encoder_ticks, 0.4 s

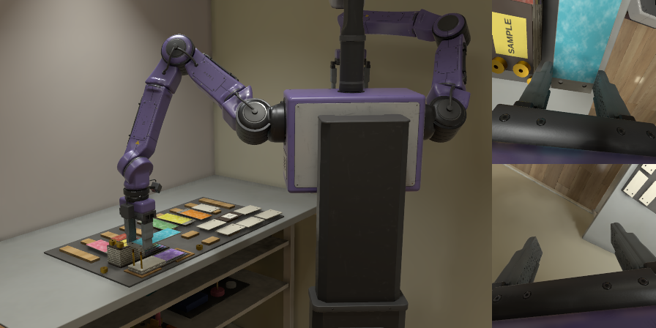R joints 142 19 60 82 102 112 -167, 483 -76 461, 0 0 -100, 0 100 0, 94. L joints 143 38 -78 126 81 -35 2, 67 564 94, 0 0 -100, -63 -77 0, 55. Torso joints 825. Base. Camera -1448 280 678, 97 -1 -24, -1 -100 -1
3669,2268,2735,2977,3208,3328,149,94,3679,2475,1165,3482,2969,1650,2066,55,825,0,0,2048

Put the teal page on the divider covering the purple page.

3669,2268,2735,2977,3208,3328,149,94,3681,2494,1173,3475,2978,1665,2049,47,825,0,0,2048
